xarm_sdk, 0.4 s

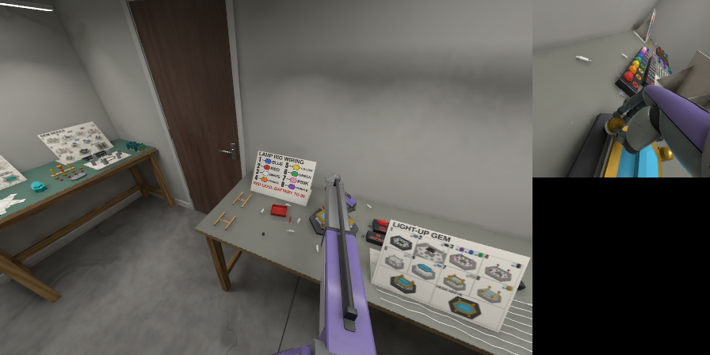R 684 -471 940, 0 0 -100, -57 -82 0, 13, tips 9 34 120, 26 62 123, 4 63 122, -8 28 66, -17 31 58. Base. Camera 44 150 1703, 80 -17 -57, -21 -98 0
arm.set_servo_cartesian([684.2, -470.7, 939.8, -179.9, 0.1, -34.7])
arm.set_gripper_position(120)
arm.move_thumb(9.3, 34.3, 120.1)
arm.move_index(25.9, 62.0, 122.6)
arm.move_middle(4.4, 62.9, 122.1)
arm.move_ring(-8.0, 28.3, 66.2)
arm.move_little(-16.7, 30.6, 57.5)
base.move(0.0, 0.0, 0.0)

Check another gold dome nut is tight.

arm.set_servo_cartesian([683.5, -469.3, 940.1, -179.9, 0.3, -33.6])
arm.set_gripper_position(126)
arm.move_thumb(8.7, 33.0, 120.3)
arm.move_index(25.1, 61.8, 122.7)
arm.move_middle(4.9, 64.7, 123.2)
arm.move_ring(-8.0, 28.3, 66.8)
arm.move_little(-16.8, 30.8, 58.2)
